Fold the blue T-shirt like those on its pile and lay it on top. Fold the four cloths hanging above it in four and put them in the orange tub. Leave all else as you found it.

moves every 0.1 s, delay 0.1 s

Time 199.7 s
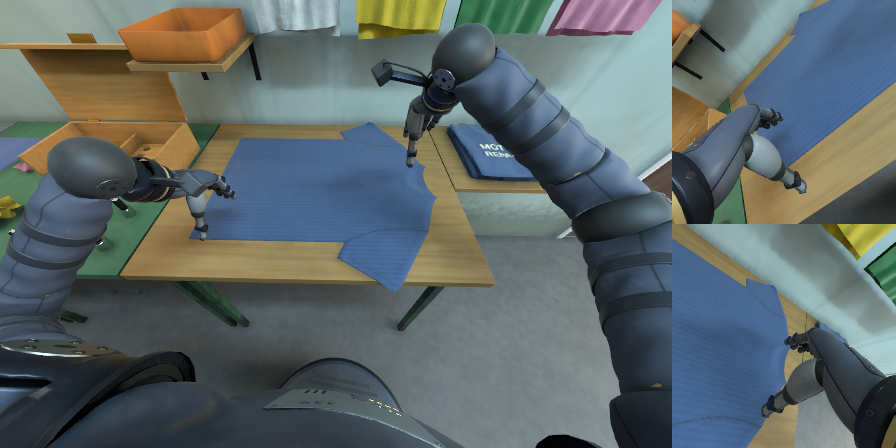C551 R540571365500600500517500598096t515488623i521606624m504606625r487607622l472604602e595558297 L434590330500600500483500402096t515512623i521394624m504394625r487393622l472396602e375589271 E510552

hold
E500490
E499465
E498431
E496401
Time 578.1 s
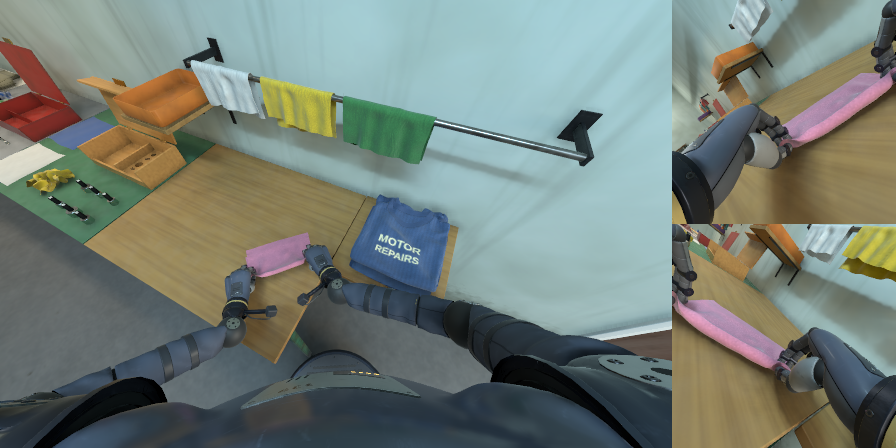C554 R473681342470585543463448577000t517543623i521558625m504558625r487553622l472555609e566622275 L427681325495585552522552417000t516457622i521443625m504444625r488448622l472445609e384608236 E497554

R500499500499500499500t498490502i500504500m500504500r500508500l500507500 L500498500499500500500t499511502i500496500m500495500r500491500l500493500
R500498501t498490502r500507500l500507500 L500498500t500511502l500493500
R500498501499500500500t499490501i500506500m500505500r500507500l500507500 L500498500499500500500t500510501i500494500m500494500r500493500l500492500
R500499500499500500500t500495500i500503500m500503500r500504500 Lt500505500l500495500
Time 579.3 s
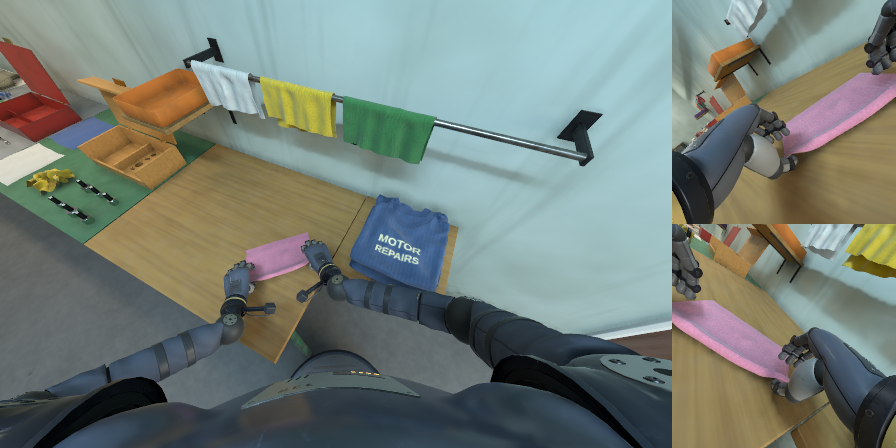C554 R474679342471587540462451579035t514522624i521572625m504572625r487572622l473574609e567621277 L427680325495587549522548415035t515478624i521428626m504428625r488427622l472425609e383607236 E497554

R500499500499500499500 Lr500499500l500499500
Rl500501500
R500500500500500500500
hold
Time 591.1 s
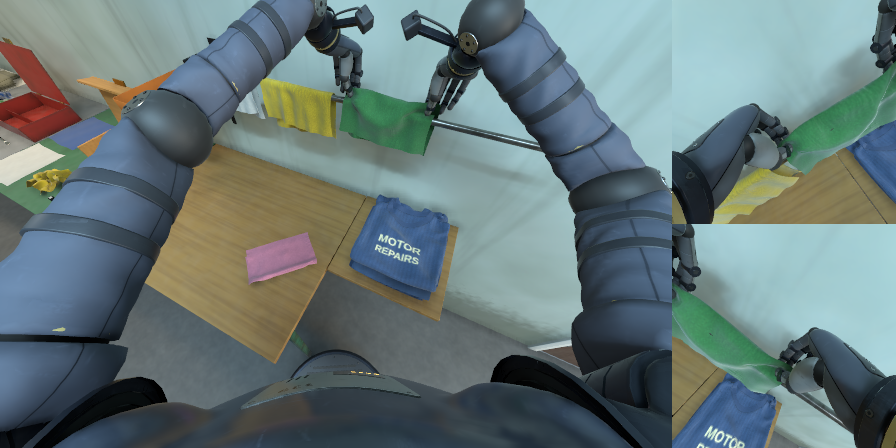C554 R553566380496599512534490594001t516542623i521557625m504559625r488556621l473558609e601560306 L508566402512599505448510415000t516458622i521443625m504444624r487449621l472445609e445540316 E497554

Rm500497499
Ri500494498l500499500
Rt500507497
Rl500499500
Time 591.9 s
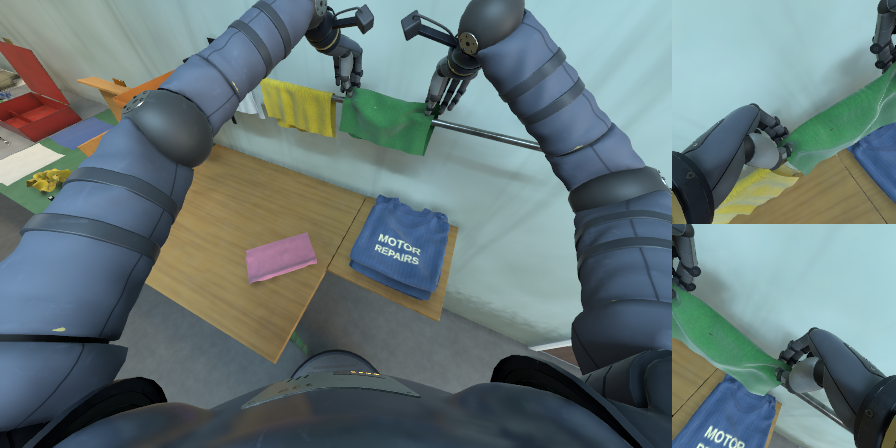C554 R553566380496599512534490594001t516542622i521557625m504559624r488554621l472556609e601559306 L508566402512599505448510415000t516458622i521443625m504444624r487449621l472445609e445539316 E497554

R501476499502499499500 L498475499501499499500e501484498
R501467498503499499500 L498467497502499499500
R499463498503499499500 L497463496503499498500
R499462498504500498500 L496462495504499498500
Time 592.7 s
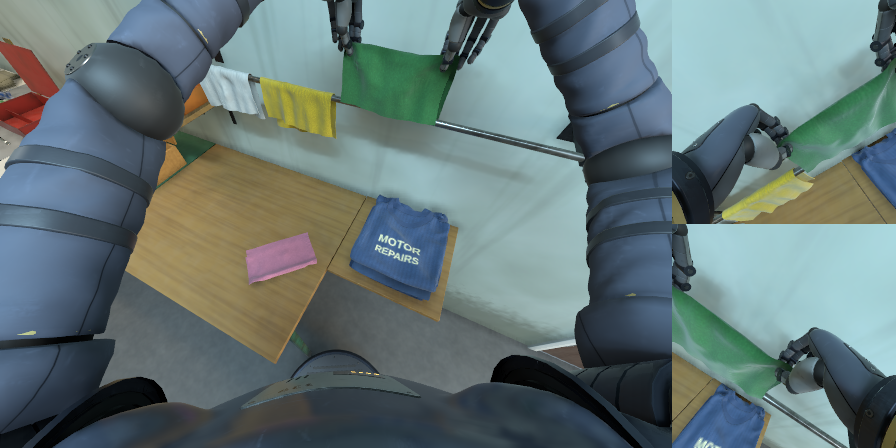C554 R552540379499598521532481593001t516542622i521557625m504558624r488554621l472556609e598547309 L506540400516598513450519415000t516458622i521443625m504444624r487449621l472445609e441528314 E497554

R485485482506496498500e501493499 L482485477505497497500
R481494482504494499500e505491496 L477494473503495498500
R480499483502493499500e504495497 L475500471502493499500
R481501485501492500500e501499499 L476501470502492499500e459500487
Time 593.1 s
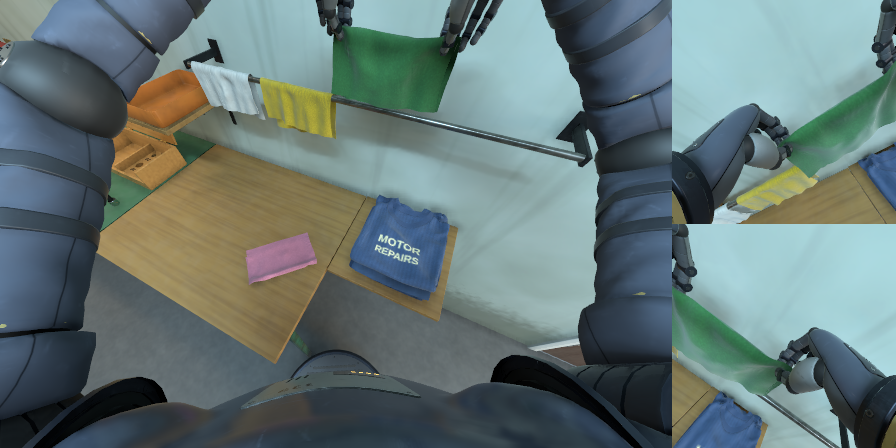C554 R545533371500595530525471593001t516542622i521557625m504558624r488554621l472556609e599542308 L498533389520596522457528414000t516458622i521443625m504444624r487449621l472445609e419528311 E497554

R481505487501492500500 L477504472501492500500e465498487
R481510489500492500500 L477510474499492500500
R482518492500491500500 L479518477499492500500
R483524495500492500500 L481525481499492500500
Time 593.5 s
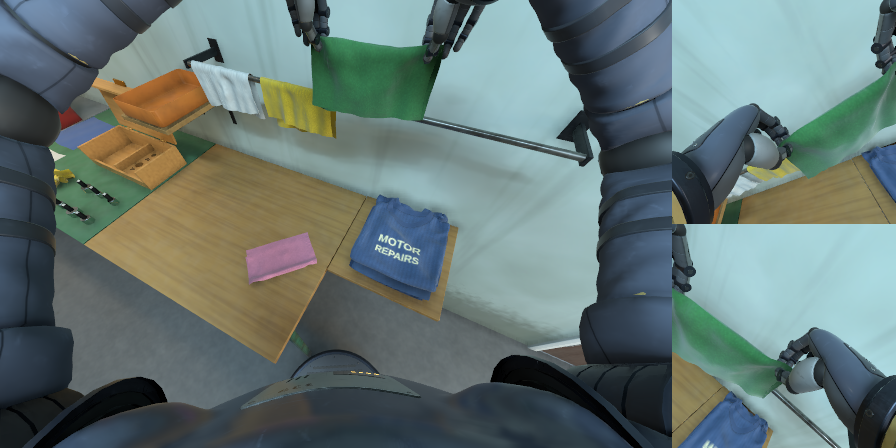C554 R537536366496595530514470595001t516542622i521557625m504558624r488554621l472556609e599545309 L487536378518595526469530410000t516458622i521443625m504444624r487449621l472445609e404529306 E497554

R485529496500493500500 L483529485499493500500
R487531497499494500500 L485531486499494500500
R488532497499494501500 L486532487500495501500
R488532497500494501500 L487532488500495501500e483512491
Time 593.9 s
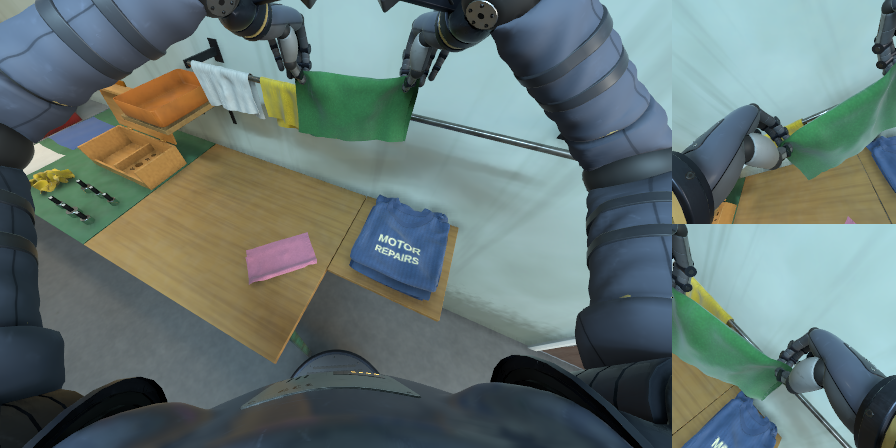C554 R530549364493595529504471596001t516542622i521557625m504558624r488554621l472556609e600553308 L480549371515595527478530407000t516458622i521443625m504444624r487449621l472445609e396535302 E497554

R489533497500495500500 L487533489500495500500e486512492
R489534498500495500500 L488534489499495500500e488513493
R489534498500495500500 L489534490499496500500
R490534498500496500500 L489534491499496500500
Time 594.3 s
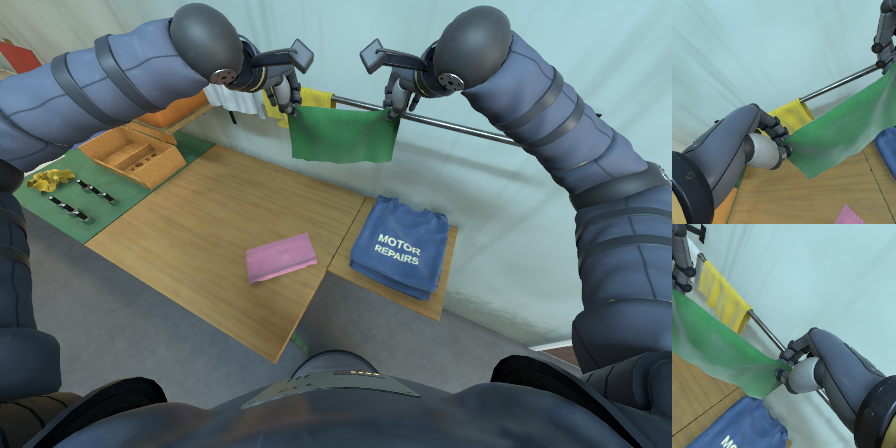C554 R526561363491595529497471596001t517542622i521557625m504558624r488554621l472556609e601559307 L475561367513595528484530406000t516458622i521443625m504444624r487449621l472445609e391539300 E497554

R490535498500496500500 L490535492500496500500
R491535499500496500500 L491535492500496501500
R492535499500497500500 L491535492500497501500
R492536499500497500500 L492536493500497500500
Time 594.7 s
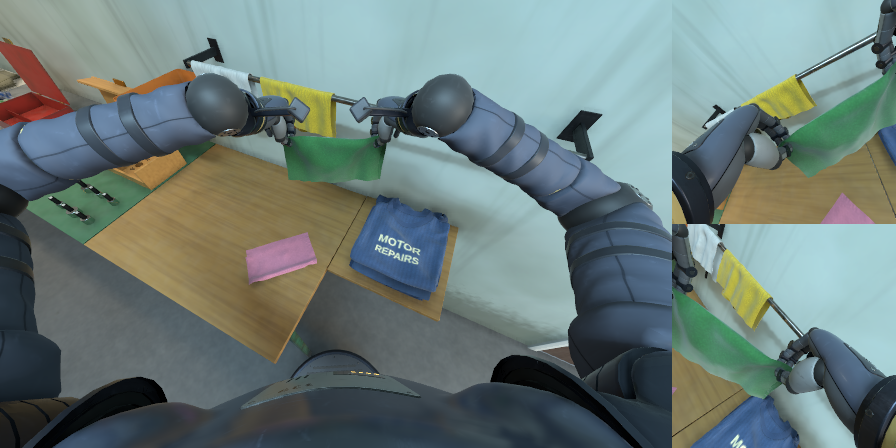C554 R521578363489595528490471595001t517542622i521557625m504558624r488554621l472556609e602570303 L470578363511595528490529405000t516458622i521443625m504444624r487449621l472445609e386549296 E497554

R492536499500497500500 L493536494500497500500e494517494
R493536499 L494536495500497500500e495514495
R495534499500498500500 L495534496
R496530500 L496530497500499500500
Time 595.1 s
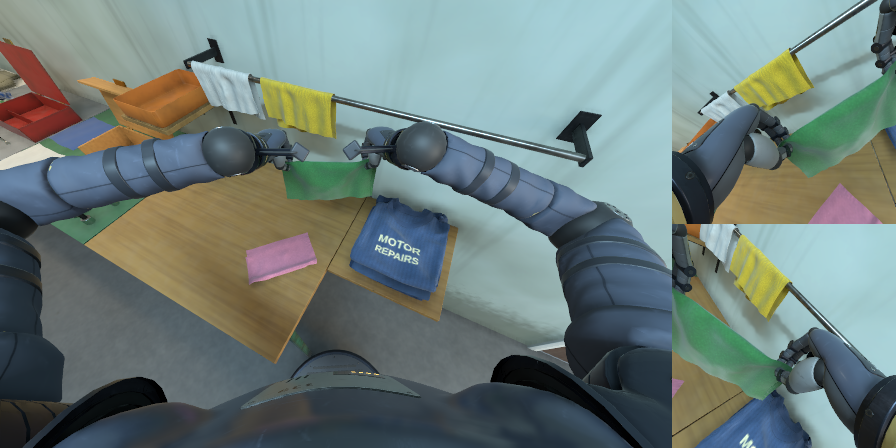C554 R518594362488595528487471595001t517542622i521557625m504558624r488554621l472556609e601578300 L467594360510595529494529405000t516458622i521443625m504444624r487449621l472445609e385556294 E497554

R498523500 L497523498500499500500
R498517500 L498517499
R499510500500499501500 L499509500
hold
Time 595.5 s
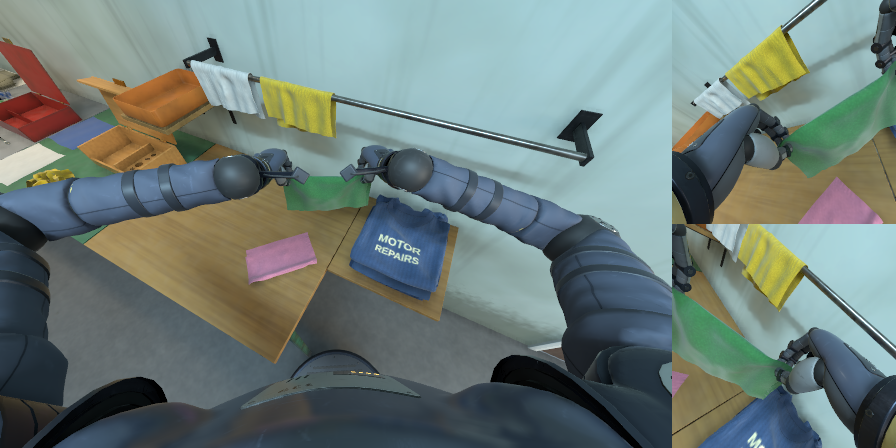C554 R517603362488595528486471595001t517542622i521557625m504558624r488554621l472556609e601581299 L466603359509595529495530405000t516458622i521443625m504444624r487449621l472445609e384560293 E497554

R501500499500500500500
hold
hold
hold
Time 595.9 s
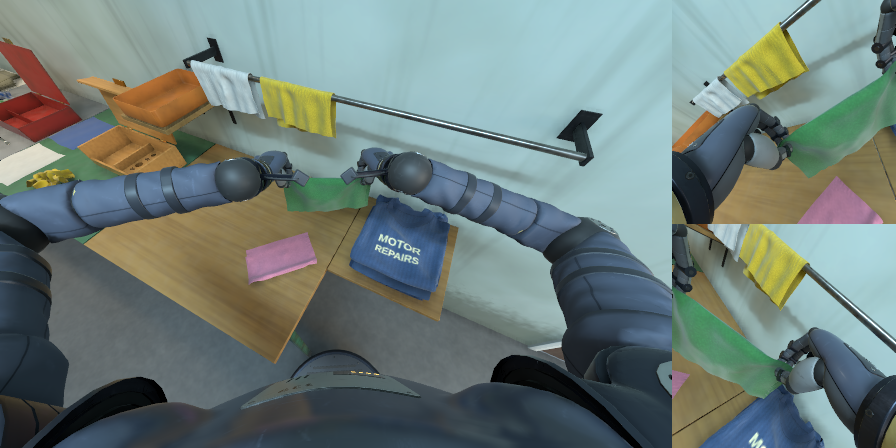C554 R517604362487595528486471594001t517542622i521557625m504558624r488554621l472556609e601582298 L466604360509595529495530405000t516458622i521443625m504444624r487449621l472445609e384561293 E497554

hold
hold
hold
hold
B493500503
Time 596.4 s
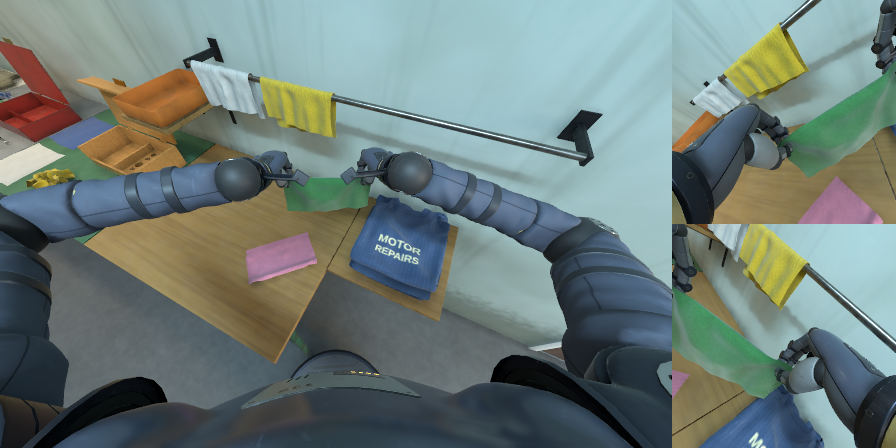C554 R517604362487595528486471595001t517542622i521557625m504558624r488554621l472556609e601582298 L466603360509595529495530405000t516458622i521443625m504444624r487449621l472445609e384561293 E497554

B481500508
L500499497 B467500514
B455499519
B445499523
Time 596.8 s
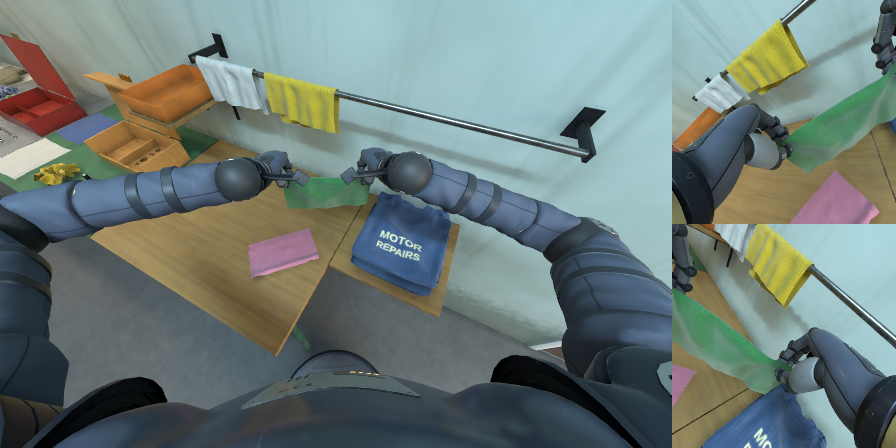C555 R517604361487595527486471595001t517542622i521557625m504558624r488554621l472556609e601581296 L466604359509595528495529404000t516458622i521443625m504444624r487449621l472445609e384561290 E497554

R499497494 L499497494 B440499525
B439499525
L500501501 B443499525
R501501503500500500500 B449499521
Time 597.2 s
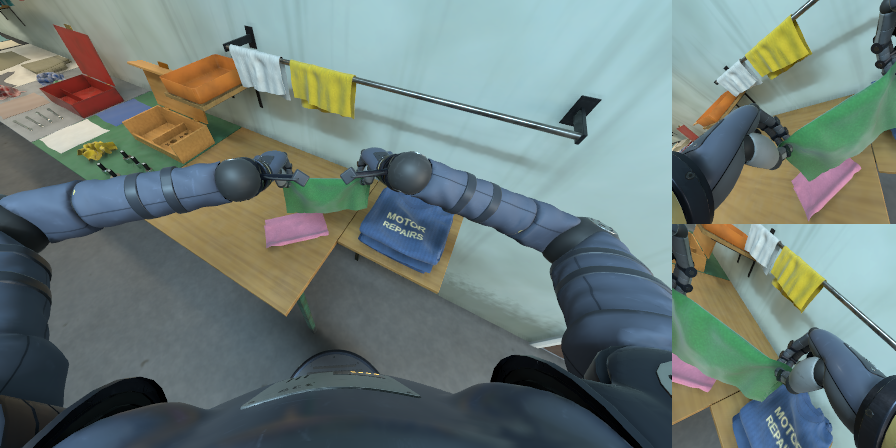C554 R517603362487595528485470594001t517542622i521557625m504558624r488554621l472556609e602582299 L466603360509595529495530405000t516458622i521443625m504444624r487449621l472445609e384561294 E497555

B459499517
L501501502 B472499511
B486500505
R501503505 B497500503
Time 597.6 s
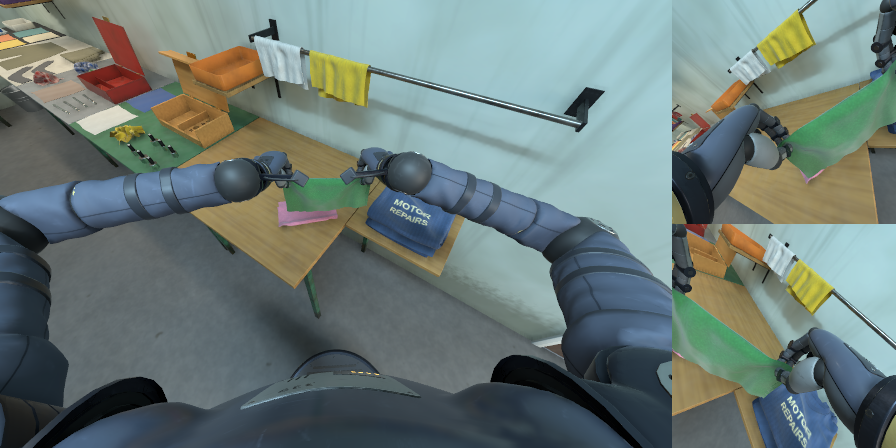C554 R517603363487595528485470594001t517542622i521557625m504558624r488554621l472556609e601582300 L466603360509595530495530405000t516458622i521443625m504444624r487449621l472445609e384561294 E497555

B501500510
B502500521
R498499499 L498499499 B502500533
B503500542
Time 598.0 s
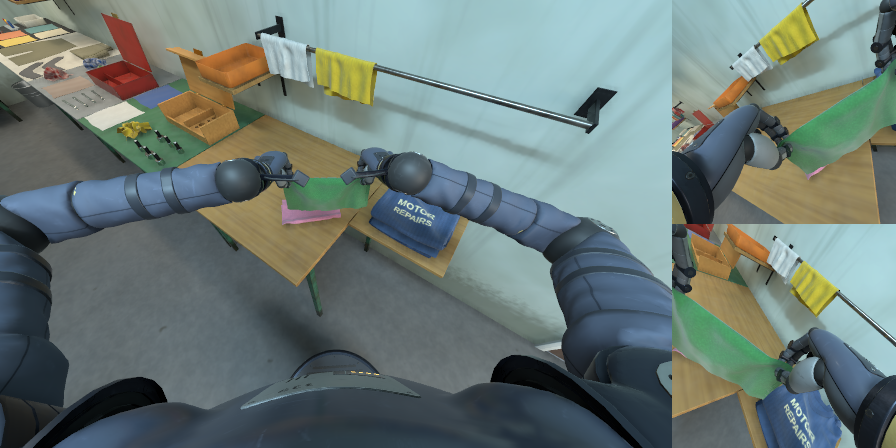C554 R516604362487595528486471595001t517542622i521557625m504558624r488554621l472556609e601582297 L466604359509595529495529404000t516458622i521443625m504444624r487449621l472445609e383561291 E497554

B503500551
L499500500 B503500558
R499501502 L500501501500499500500 B503500565
B504500570
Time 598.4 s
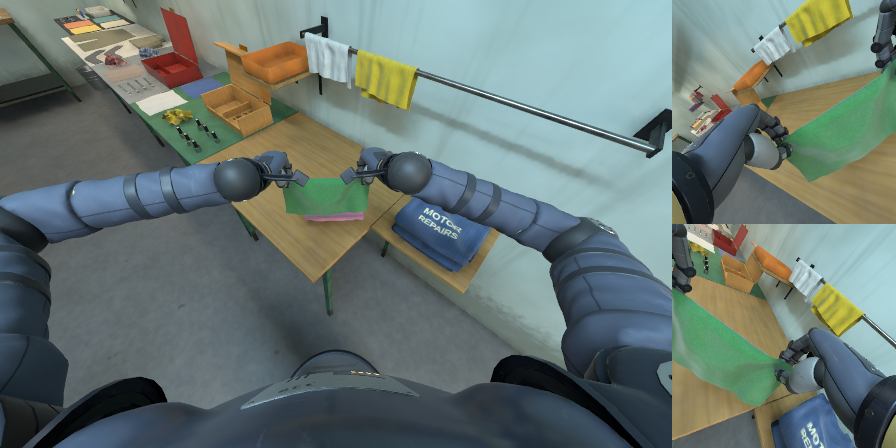C554 R516603362487595528485470594001t517542622i521557625m504558624r488554621l472555609e601582299 L466603359509595529495530405000t516458622i521443625m504444624r487449621l472445609e384561293 E497555

L499499499 B504500575
B504500578
B504500580
B505500581
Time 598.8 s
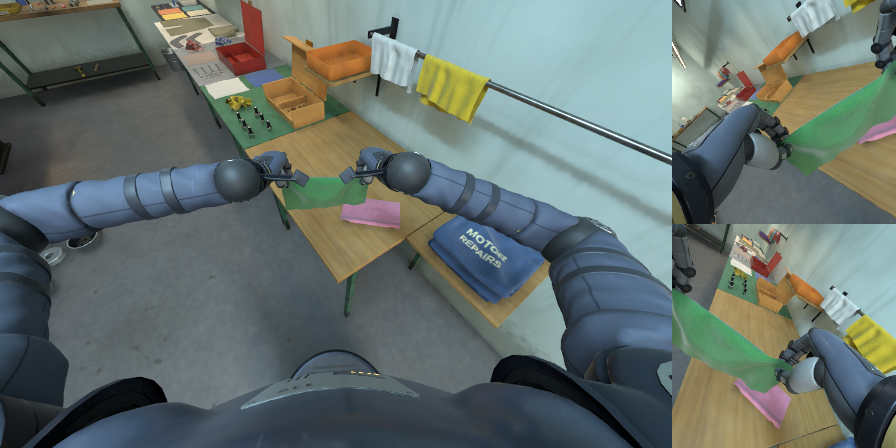C554 R516604362487595528485470594001t517542622i521557625m504558624r488554621l472555609e601582299 L466604359509595529496530405000t516458622i521443625m504444624r487449621l472445609e384561292 E497554

L500500500 B505500580
Lt501494498 B504500578
B504500575
B504500570
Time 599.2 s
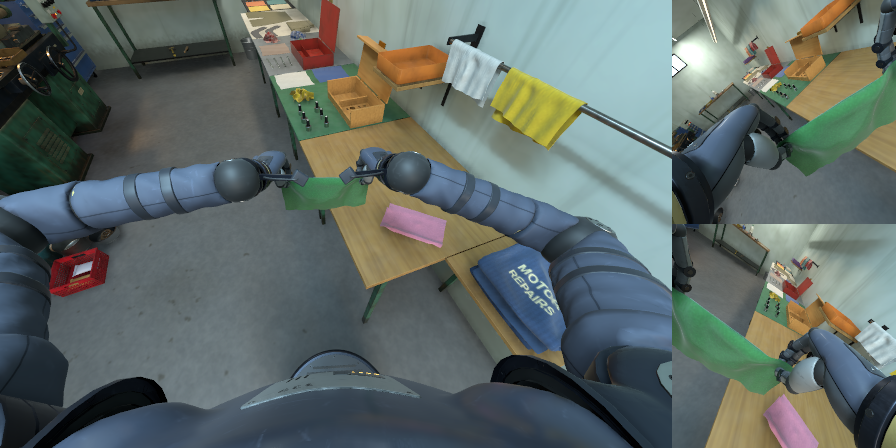C554 R516604362487595528485471594001t517542622i521557625m504558624r488554621l472555609e601582298 L465604359509595529496530405000t515458622i521443625m504444624r487449621l472445609e384561292 E497554

B504500564
B503500557
L502500500 B503500549
R502500499 B502500540
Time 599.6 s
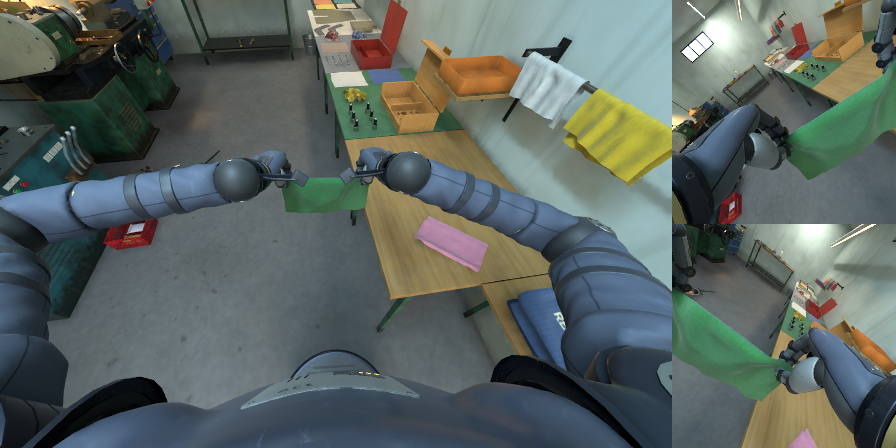C554 R516604362488595528485471594001t517542622i521557625m504558624r488554621l472555609e601582299 L465604359509595529496530405000t516457622i521443625m504444624r487449621l472445609e384561292 E497554

B502500531
B501500521
L502499500 B501500510
R502500500 B502500502
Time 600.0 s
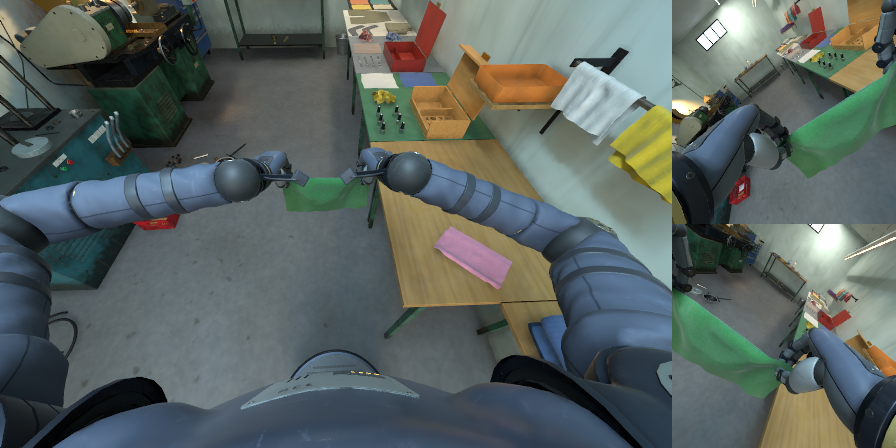C554 R516604362488595528485470594001t517542622i521557625m504558624r488554621l472555609e601582299 L466604359509595529496530405000t516457622i521443625m504444624r487449621l472445609e384561293 E497554

L502500500 B507500499
B513500499
B520500500
B527500501
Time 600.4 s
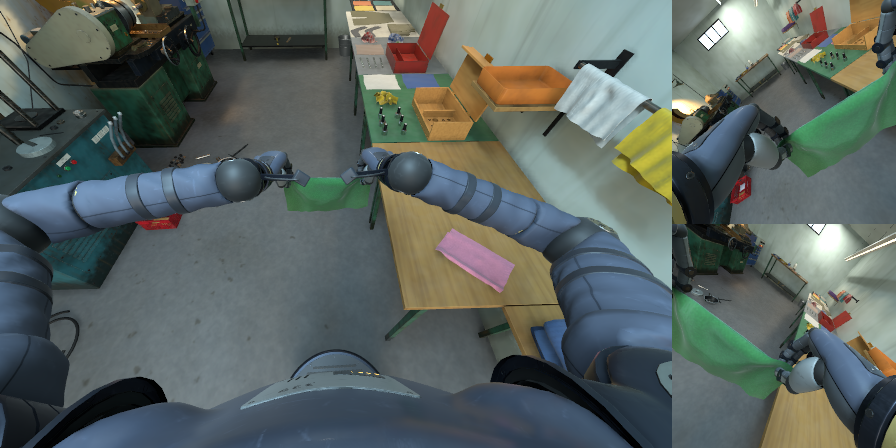C554 R517603363487595528485470594001t517542622i521557625m504558624r488554621l472555609e601582299 L466603360509595530496530405000t516457622i521443625m504444624r487449621l472445609e384561294 E497555

B533500501
B539500501
B545500501
B550500501
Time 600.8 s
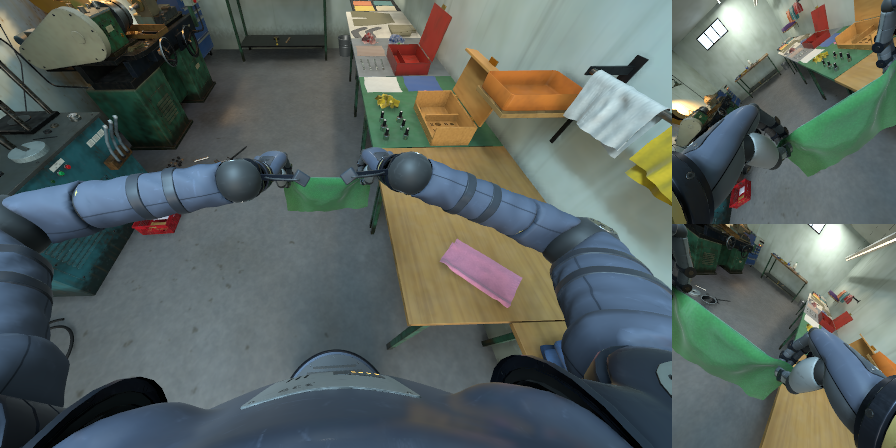C554 R517603362487595528485470594001t517542622i521557625m504558624r488554621l472555609e601582302 L466604360509595529496530405000t516457622i521443625m504444624r487449621l472445609e384561296 E497555

B554500500
B558500500
L500500501 B562500500
B565500500
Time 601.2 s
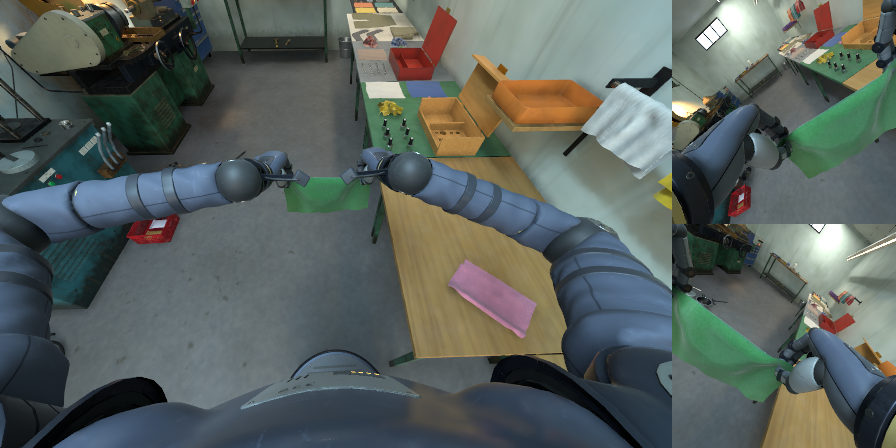C554 R517603362487595528485470594001t517542622i521557625m504558624r488554621l472556609e601582302 L466604360509595529496530405000t516457622i521443625m504444624r487449621l472445609e384561297 E497555

B568500500
B570500500
B571500500
B571500500
